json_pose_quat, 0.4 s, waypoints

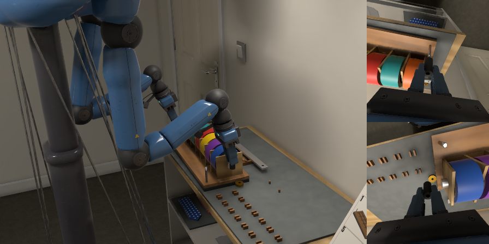R 416 -164 130, 20 -1 -98, 3 100 0, 19. L 350 248 142, 34 -1 -94, 3 100 0, 19. Base. Camera -152 -1403 814, 29 88 -37, 94 -33 -7
{"right": {"position": [0.416, -0.164, 0.130], "rotation": [0.102, 0.014, 0.995, -0.004], "gripper": 0.019}, "left": {"position": [0.350, 0.248, 0.142], "rotation": [0.174, 0.014, 0.985, -0.003], "gripper": 0.019}, "base": [0.000, 0.000, 0.000]}

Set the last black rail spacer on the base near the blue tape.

{"right": {"position": [0.341, -0.117, 0.145], "rotation": [0.099, 0.013, 0.995, -0.002], "gripper": 0.000}, "left": {"position": [0.350, 0.248, 0.143], "gripper": 0.000}}
